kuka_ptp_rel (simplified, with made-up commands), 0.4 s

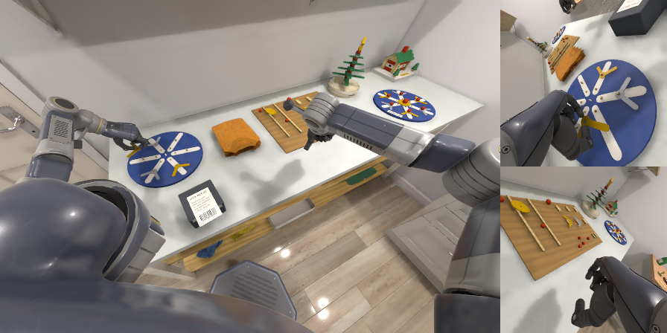R joints 12 93 -96 75 57 -82 87, 603 -39 133, 0 0 -100, 94 -34 0, 26, tips 16 18 107, 16 75 108, 6 44 74, -10 40 66, -22 39 60. L joints 83 73 -62 41 96 -93 -101, 391 621 76, 11 8 -99, -59 80 0, 8, tips 18 -30 106, 18 -63 108, 6 -44 66, -10 -41 59, -21 -41 53. Torso joints 582. Base. Head 20 53. Camera 103 28 585, 56 20 -80, 34 -94 0

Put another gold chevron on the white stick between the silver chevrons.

R: GRIP(25.6)
L: PTP_REL {A1 -0.18, A2 -2.17, A3 0.11, A4 -2.16, A5 -1.04, A6 1.69, A7 -1.99}
L: GRIP(0.0)
